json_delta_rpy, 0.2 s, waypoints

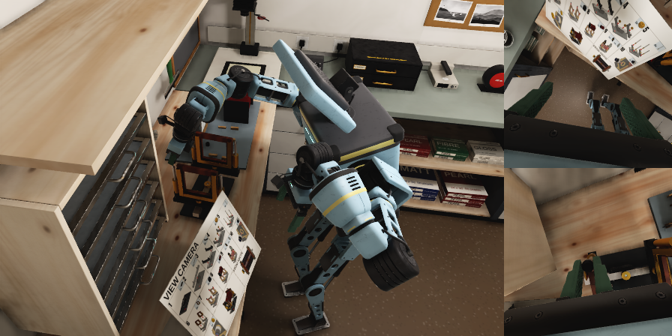R 621 -86 278, 33 -16 -93, -44 -90 0, 18. L 317 289 353, 26 0 -97, 0 -100 0, 110. Base. Camera 592 953 1175, -18 -71 -68, -98 22 3

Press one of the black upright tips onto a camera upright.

{"right": {"position": {"x": 0.0, "y": 0.0, "z": -6.0}, "rotation": {"roll": 0.0, "pitch": 0.1, "yaw": 0.0}, "grip": 0.00}, "left": {"position": {"x": 0.2, "y": 0.0, "z": 0.5}}, "base": {"forward": 0.1, "left": 0.3, "turn_left": 0.0}}
